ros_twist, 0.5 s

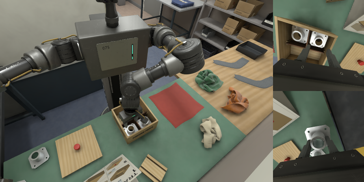R 527 -592 954, 0 1 -100, -7 -100 -1, 47. L 416 -33 972, 1 0 -100, 23 -97 0, 55. Base. Camera 728 -149 1639, -58 26 -77, 37 93 4

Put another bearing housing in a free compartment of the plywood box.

right_twist: {linear: {x: 0.000, y: 0.000, z: 0.012}, angular: {x: 0.00, y: 0.00, z: 0.00}}
right_gripper: {position: 0.038}
left_twist: {linear: {x: 0.000, y: 0.000, z: 0.000}, angular: {x: 0.00, y: 0.00, z: 0.00}}
left_gripper: {position: 0.055}
cmd_vel: {linear: {x: -0.001, y: 0.000}, angular: {z: 0.000}}
